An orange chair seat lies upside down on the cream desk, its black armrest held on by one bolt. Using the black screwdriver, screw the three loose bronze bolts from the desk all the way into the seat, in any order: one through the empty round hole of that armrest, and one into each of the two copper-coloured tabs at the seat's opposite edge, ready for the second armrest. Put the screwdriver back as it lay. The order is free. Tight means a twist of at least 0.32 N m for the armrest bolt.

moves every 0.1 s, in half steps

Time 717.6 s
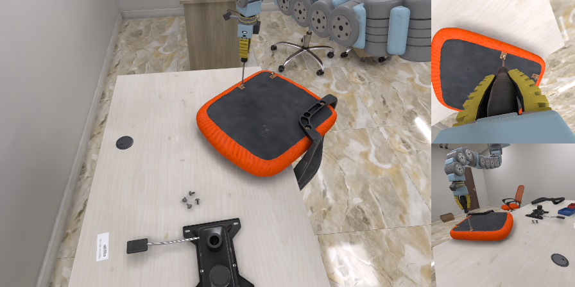C551 R525652487500600500527500596018e552577438

R502494498500476500500
R500492500500480500500
R498492502500488500500
R498494502498460500500
R498496502500416500500
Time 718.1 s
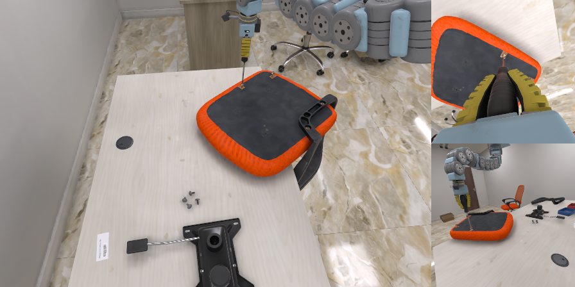C551 R526651487500600500503500600018e554578438

R498498502500394500500
R500500500500390500500
R500500500500392500500
R504502500500394500500
R500500500500394500500
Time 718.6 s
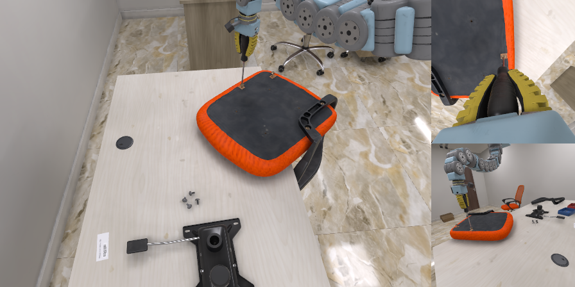C551 R525650487500600500416500554018e556581439

R500500502500394500500
R498500500500396500500
R500500502500396500500
R500500500500394500500
R500498502500394500500
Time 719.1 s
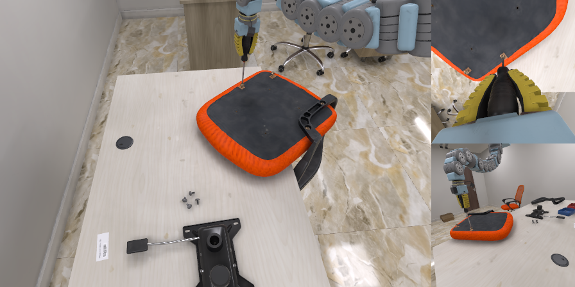C551 R526651487500600500406500466018e557581440

R498500500500394500500
R498498502500396500500
R500498500500394500500
R500500500502394500500
R500500500500394500500
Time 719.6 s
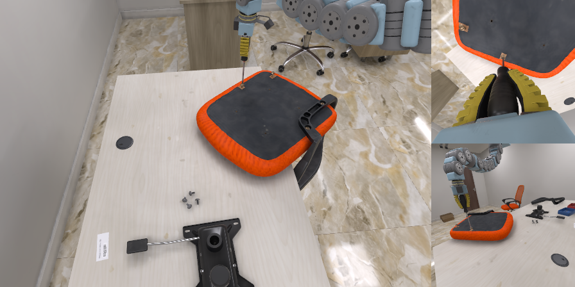C551 R525650488500600500480500402018e557581440

R500500500500396500500
R500498502500394500500
R500502498500392500500
R500500502500390500500
R500500500500388500500
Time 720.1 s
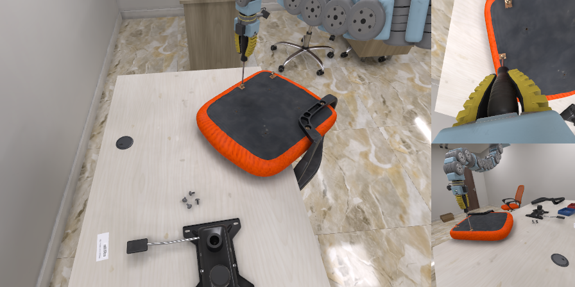C551 R525651488500600500574500432018e558579442

R500498502500400502500
R500498500502442502500
hold
R500502500500498500500
hold
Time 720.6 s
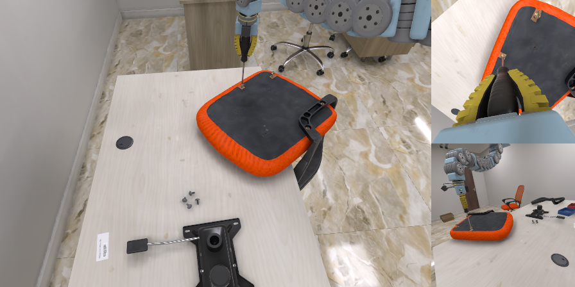C551 R525651487500600500599500484018e559578442

hold
hold
R500500500
R500502500
hold
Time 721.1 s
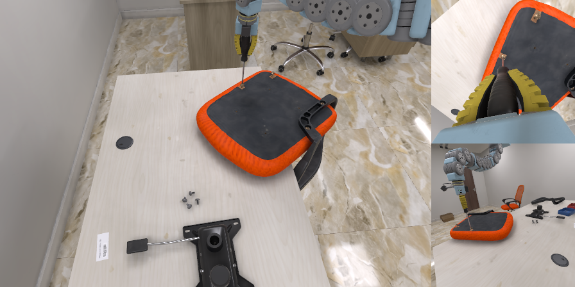C551 R525651488500600500599500484018e559578442

hold
R500502498
R500500496
hold
R498502498
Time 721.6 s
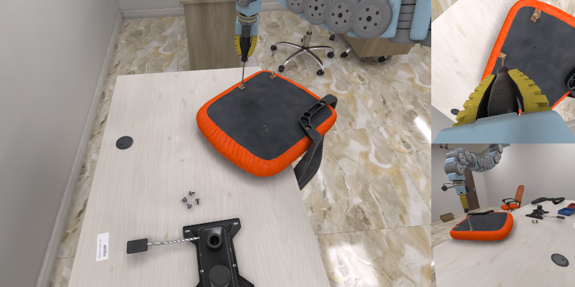C551 R525651487500600500599500484018e559579441

R498500500
hold
hold
R500502500
R500506500498508500500
